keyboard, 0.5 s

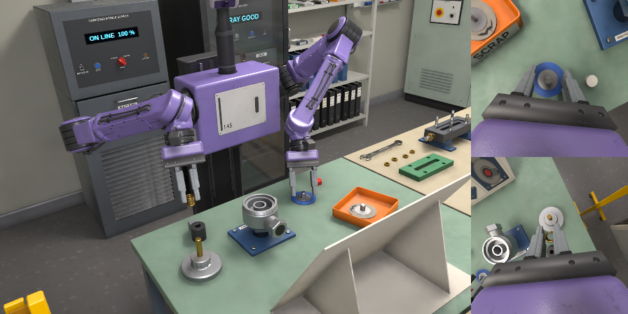R -138 488 806, 12 88 -47, -97 0 -25, 19. L 163 638 1043, 0 85 -53, -100 0 1, 52. Camera 666, -3 44 90, 100 7 0

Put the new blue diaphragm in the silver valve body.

R> x19 L> r7 x52
